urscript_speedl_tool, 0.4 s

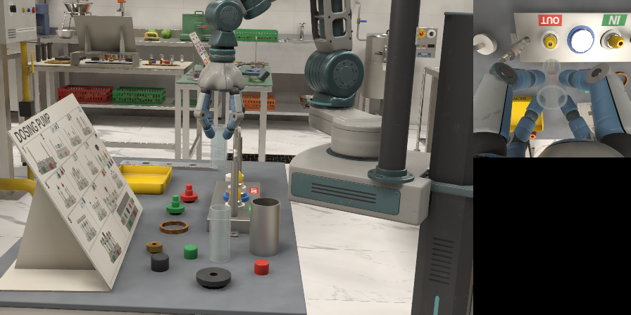R -32 287 1442, -2 100 0, -74 -1 -68, 33, tips 0 -26 157, 26 0 157, 0 26 157, -26 0 157. Base. Camera 463, 1 24 97, 100 -3 0

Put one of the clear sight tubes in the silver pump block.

speedl(in_tool([0.062, -0.072, 0.002, 0.00, 0.00, 0.00]), a=5)
rq_move(226)
set_thumb([0.000, 0.000, 0.000])
set_index([0.000, 0.000, 0.000])
set_middle([0.000, 0.000, 0.000])
set_ring([0.000, 0.000, 0.000])
set_base([0.000, 0.000, 0.000])
